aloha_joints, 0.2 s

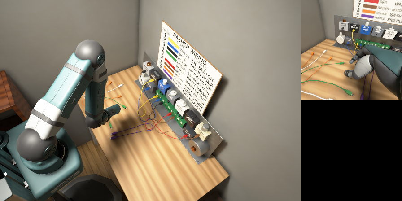R joints -19 58 139 -68 46, 439 164 145, 20 52 -83, 96 -28 6, 15, tips 15 26 124, 15 68 126, 7 44 74. Torso joints 860. Base. Camera 110 -425 1134, 44 40 -80, 73 -68 7
[-0.324, 1.007, 2.433, -1.190, 0.796, 0.16, 0.015, 0.026, 0.124, 0.015, 0.068, 0.126, 0.007, 0.044, 0.074, 0.860, 0.000, 0.000, 0.000]

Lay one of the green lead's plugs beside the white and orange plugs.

[-0.269, 1.142, 2.496, -1.444, 0.976, 0.16, 0.015, 0.026, 0.124, 0.015, 0.068, 0.125, 0.007, 0.044, 0.074, 0.860, 0.000, 0.000, 0.000]
